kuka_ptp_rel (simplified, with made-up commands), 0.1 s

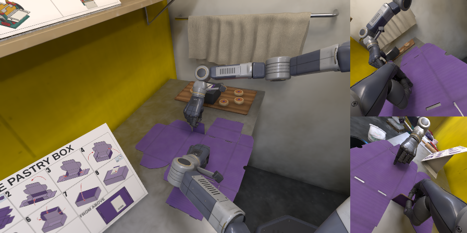R joints 20 65 -64 37 92 -77 -82, 602 -121 49, 0 0 -100, 4 100 0, 0, tips 18 40 104, 19 54 106, 6 44 68, -10 41 61, -21 40 55. L joints 38 47 -78 66 102 -60 -79, 496 38 13, 2 -33 -94, -7 94 -33, 0, tips 21 -44 80, 17 -50 125, 6 -43 75, -10 -40 66, -23 -38 60. Torso joints 637. Base. Camera 295 493 640, 45 -65 -61, -87 -49 -12

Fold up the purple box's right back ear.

R: PTP_REL {A1 2.66, A2 -1.19, A3 -0.75, A4 5.45, A5 -1.44, A6 0.78, A7 2.22}
R: SET_middle({middle_x 0.0, middle_y 0.0, middle_z -1.8})
R: SET_ring({ring_x 0.0, ring_y 0.4, ring_z -1.1})
R: SET_little({little_x 0.3, little_y 1.1, little_z -1.1})
L: PTP_REL {A1 0.05, A2 -0.01, A3 -0.04, A4 0.10, A5 -0.05, A6 0.02, A7 0.06}
